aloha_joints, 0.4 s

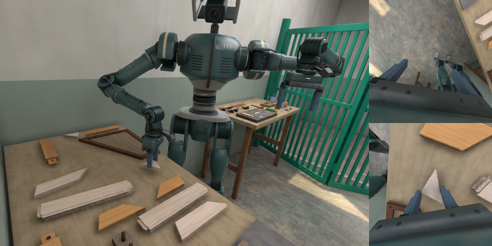R joints 38 49 -72 111 51 -81 -19, 350 -203 46, 0 0 -100, 98 -18 0, 47. L joints 92 85 -78 133 -80 100 -131, 304 328 335, 0 0 -100, 0 -100 0, 110. Torso joints 507. Base. Camera 1032 -48 487, -94 -5 -35, -8 99 9
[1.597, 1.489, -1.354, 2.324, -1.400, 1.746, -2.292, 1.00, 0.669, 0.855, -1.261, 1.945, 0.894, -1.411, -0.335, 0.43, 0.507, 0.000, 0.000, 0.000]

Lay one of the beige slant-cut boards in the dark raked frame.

[1.598, 1.490, -1.354, 2.325, -1.400, 1.746, -2.291, 1.00, 0.578, 0.992, -1.173, 2.167, 0.888, -1.469, 0.101, 0.37, 0.507, 0.000, 0.000, 0.000]
